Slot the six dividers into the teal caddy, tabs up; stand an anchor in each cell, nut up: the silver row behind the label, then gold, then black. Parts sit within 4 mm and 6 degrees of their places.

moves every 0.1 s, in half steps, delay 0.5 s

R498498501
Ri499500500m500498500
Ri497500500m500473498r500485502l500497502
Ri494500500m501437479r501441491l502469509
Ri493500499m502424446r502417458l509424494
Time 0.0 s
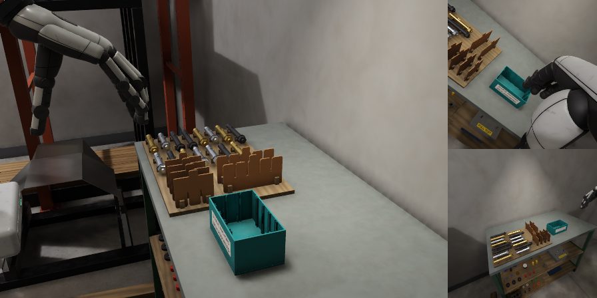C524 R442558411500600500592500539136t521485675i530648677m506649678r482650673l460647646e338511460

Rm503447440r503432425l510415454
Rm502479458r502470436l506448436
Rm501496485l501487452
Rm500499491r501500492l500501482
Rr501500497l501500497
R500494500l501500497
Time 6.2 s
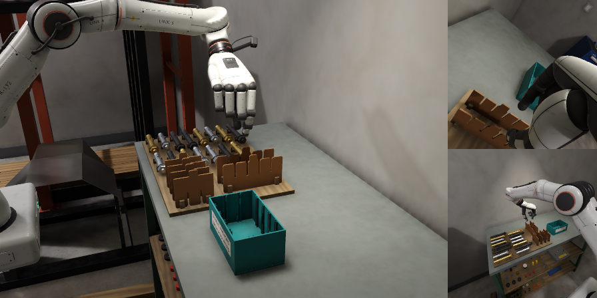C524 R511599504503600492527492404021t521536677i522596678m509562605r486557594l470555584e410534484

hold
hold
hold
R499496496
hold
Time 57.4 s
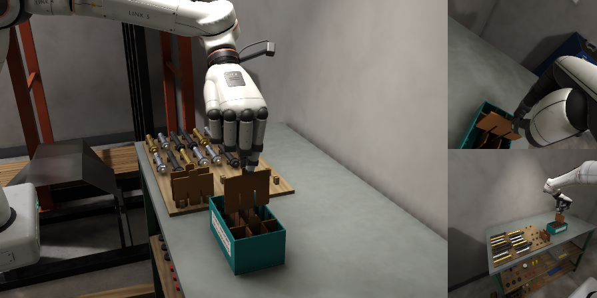C524 R510589426502600494524493403000t521556676i524575677m509564589r486561579l469560572e395512451

R499520498498508501500
R496518498
R496520498
R499524498
R499534498
R497542500
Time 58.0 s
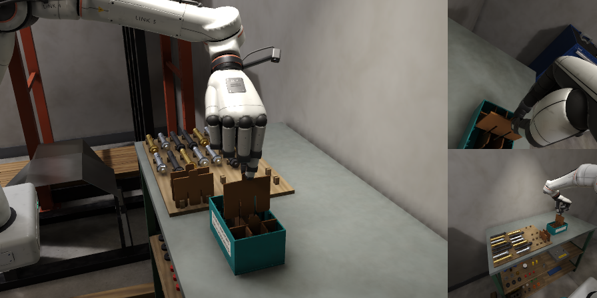C524 R510593426501600493515493401000t521556676i524575677m509564589r486561579l469560572e399515452

R497548500
R497550500
R497546500
R497534500
R497524500
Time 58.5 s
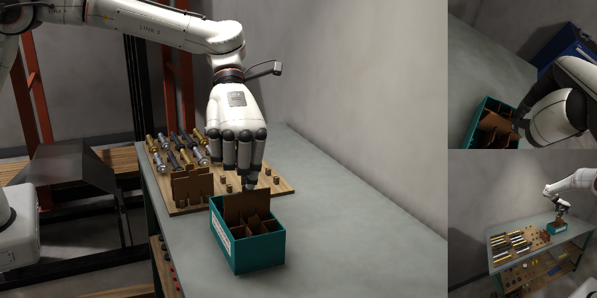C524 R510601426500600493515493401000t520556676i524575677m509564589r486561579l469560572e401516452

hold
hold
hold
Rt503507498i501495498
Rt501500500i500499500
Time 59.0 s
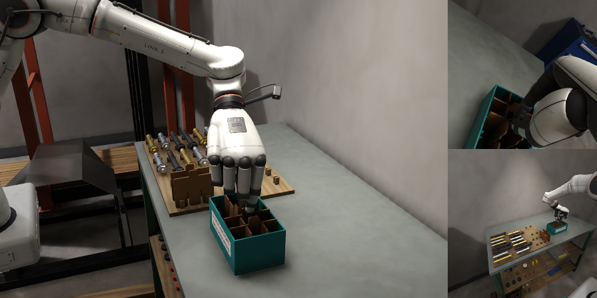C524 R510613426501600493515493401000t521556676i524574677m509564589r486561579l469560572e403518452

Rt500499500i500501500
Rt500498500i500501500
R499500498t500498500i500502500
Rt500498500i500503500
R497498500t500498500i499503500
hold
Rt500499500i499504500m500497505r500498506l501498505
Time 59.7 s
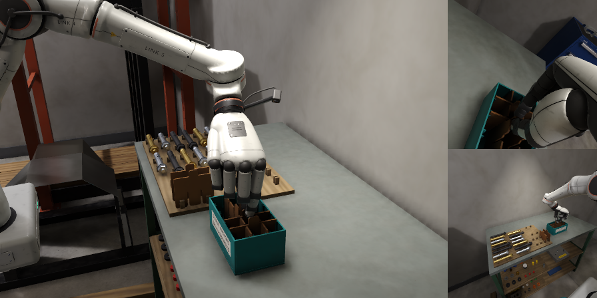C524 R510614426501600493515493401000t521553676i524576677m509564589r486561579l469560572e403518452

Rt500499500i499504501m500499505r500498505l500498504
Rt500499500i499504501m500499510r500497509l501497508
Rm500500506r500500505l500499505
Ri500501500m500500503r500500505l500500504
Rm499500503r500500503l501500502
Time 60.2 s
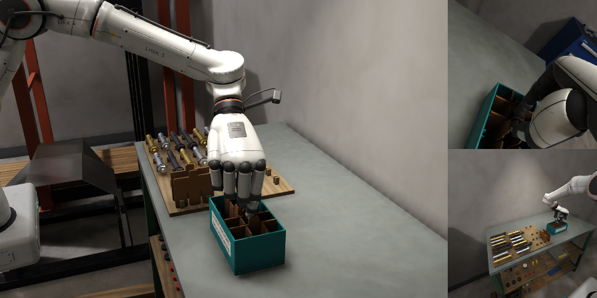C524 R510614426501600493515493401000t521551676i523579677m509563590r486561581l469559573e403518452

Rt500499500r500500503l501500502
R497490500m500500503r500499502l501500502
R499476498m500500503r500499502l500500502
R497458503t500494500i499506500m500500503l500499502
R492448509t501488500i499512500m500500503r500499501
